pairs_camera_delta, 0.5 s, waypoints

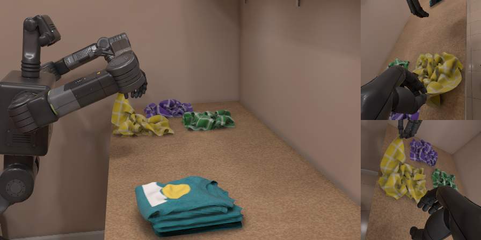R -197 -98 1773, -2 99 14, 40 -12 91, 42, tips 15 19 124, 21 75 125, 4 75 125, -12 76 122, -28 78 109. L -275 -141 2083, 4 96 27, -73 -16 67, 0, tips 15 -46 122, 21 -58 126, 4 -54 123, -12 -52 122, -27 -53 109. Base. Camera 576, -4 -96 -27

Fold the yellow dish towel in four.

R: position x=+0 y=-1 z=+0 rotation rx=+0.2 ry=+0.0 rz=+0.1 grip=-1 thumb thumb_x=+0 thumb_y=+0 thumb_z=+0 index index_x=+0 index_y=+0 index_z=+0 middle middle_x=+0 middle_y=+0 middle_z=-1 ring ring_x=+0 ring_y=+0 ring_z=+0 little little_x=+0 little_y=+1 little_z=+0 | L: position x=+0 y=+0 z=+0 rotation rx=+0.0 ry=+0.1 rz=+0.0 grip=+1 thumb thumb_x=+1 thumb_y=-7 thumb_z=-3 index index_x=-1 index_y=+9 index_z=-3 middle middle_x=+0 middle_y=+0 middle_z=+0 ring ring_x=+0 ring_y=+0 ring_z=+0 little little_x=+0 little_y=-1 little_z=+0 | base forward=+0 left=+0 turn_left=+0.0
